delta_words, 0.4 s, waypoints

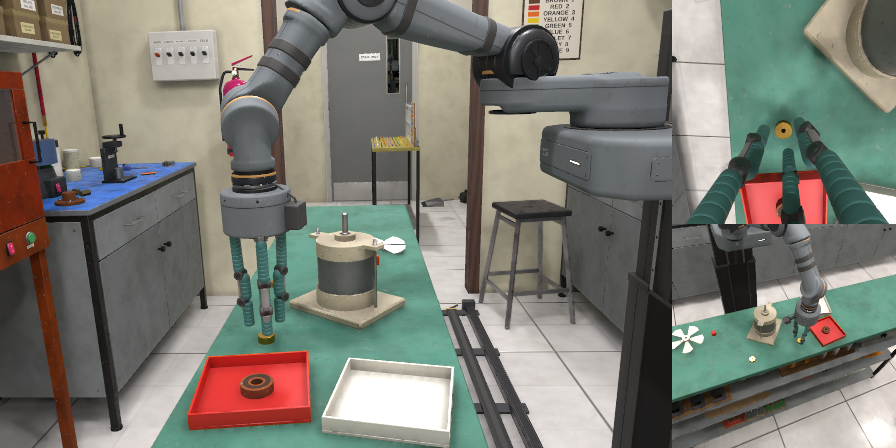R -118 334 766, 1 100 0, 74 -1 67, 38. Base. Camera 1232, -1 24 97, 100 3 0

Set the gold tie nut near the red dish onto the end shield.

R left 1 down 21 away 2 tipaway 0 B500500500
